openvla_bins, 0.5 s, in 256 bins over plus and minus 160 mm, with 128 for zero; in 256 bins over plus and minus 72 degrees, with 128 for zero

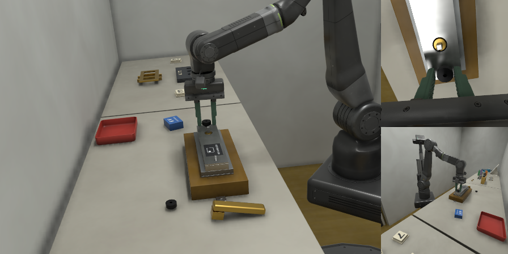R 48 -18 1197, 8 92 39, -100 7 5, 31. Base. Camera 1394, -9 -92 -39

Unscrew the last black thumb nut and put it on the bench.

127 128 128 125 103 117 0 128 128 128
